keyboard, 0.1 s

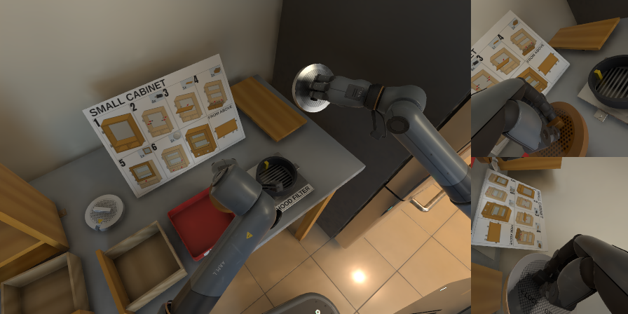R 232 508 575, -35 55 76, -90 -42 -11, 7, tips 16 35 123, 25 59 125, 6 58 125, -13 57 122. L -14 618 331, 0 100 0, 25 0 -97, 6, tips 17 -35 123, 24 -58 124, 6 -57 124, -13 -55 121. Base. Camera 745, -1 82 57, 100 1 0

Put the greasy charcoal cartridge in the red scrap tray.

R> x7 L> a18 f2 s12 e3 x6
